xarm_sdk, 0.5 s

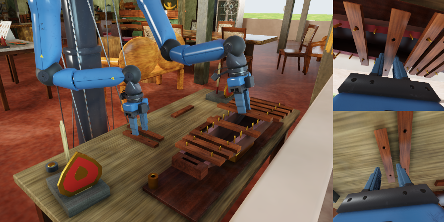R 330 -69 47, 15 1 -99, -2 100 0, 44. L 667 131 167, 30 -1 -95, 2 100 0, 27. Base. Camera 953 -673 503, -58 71 -40, 78 63 1
right.set_servo_cartesian([329.6, -69.1, 47.3, 179.7, 8.8, -179.1])
right.set_gripper_position(399)
left.set_servo_cartesian([667.2, 130.8, 167.1, -179.9, 17.4, 178.8])
left.set_gripper_position(247)
base.move(0.0, 0.0, 0.0)

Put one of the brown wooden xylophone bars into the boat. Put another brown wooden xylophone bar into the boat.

right.set_servo_cartesian([328.3, -70.0, 17.0, 179.8, 8.7, -179.1])
right.set_gripper_position(38)
left.set_servo_cartesian([667.7, 130.9, 139.3, -179.9, 17.4, 178.8])
left.set_gripper_position(5)
